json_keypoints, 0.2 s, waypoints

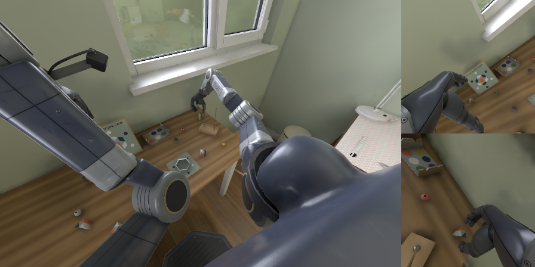R 644 -468 818, -16 -7 -99, 91 38 -17, 42, tips 15 18 124, 24 76 125, 6 75 125, -10 40 66, -21 39 59. L 477 20 1082, 0 0 -100, -100 0 0, 96, tips 15 12 123, 21 -106 124, 4 -106 125, -13 -107 122, -28 -104 102. Base. Camera 97 -52 1327, 54 -42 -72, -61 -79 0
{"right": {"points": [663.1, -460.3, 936.4, 616.1, -480.4, 823.4, 672.6, -456.4, 812.8], "thumb": [14.8, 18.1, 124.3], "index": [23.7, 75.6, 125.4], "middle": [5.9, 75.2, 125.2], "ring": [-10.4, 40.1, 66.0], "little": [-21.1, 39.5, 59.3]}, "left": {"points": [476.9, 20.0, 1202.1, 418.6, 20.3, 1082.2, 534.6, 20.3, 1081.9], "thumb": [15.1, 12.1, 123.1], "index": [21.1, -105.7, 124.2], "middle": [4.0, -106.3, 125.3], "ring": [-12.5, -106.9, 121.6], "little": [-28.1, -104.4, 102.2]}, "base": [0.0, 0.0, 0.000]}

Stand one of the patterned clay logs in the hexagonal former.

{"right": {"points": [664.4, -460.2, 925.1, 621.8, -478.3, 811.3, 669.5, -458.1, 802.4], "thumb": [14.8, 23.1, 124.3], "index": [23.7, 70.6, 125.4], "middle": [6.0, 70.2, 125.2], "ring": [-10.5, 40.3, 65.9], "little": [-21.5, 39.5, 59.1]}, "left": {"points": [476.9, 19.8, 1202.0, 418.6, 20.2, 1082.2, 534.6, 20.2, 1081.9]}}
